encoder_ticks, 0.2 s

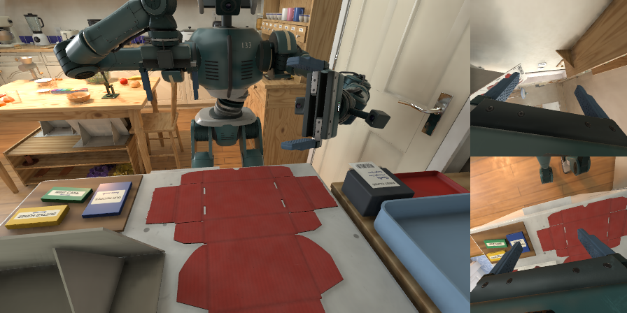R joints 96 44 -64 113 -73 115 -106, 377 -176 263, 0 0 -100, 0 100 0, 110. L joints 75 32 -69 75 5 16 -32, 674 43 333, 56 -79 25, -33 6 94, 110. Torso joints 381. Base. Camera 981 -83 448, -83 10 -54, 12 99 1
3137,2544,1316,3334,1213,3358,843,110,2897,2416,1267,2902,2104,2230,1688,110,381,0,0,2048

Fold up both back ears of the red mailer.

3137,2545,1316,3334,1213,3358,842,110,2925,2400,1231,2851,1924,2358,1492,110,381,0,0,2048
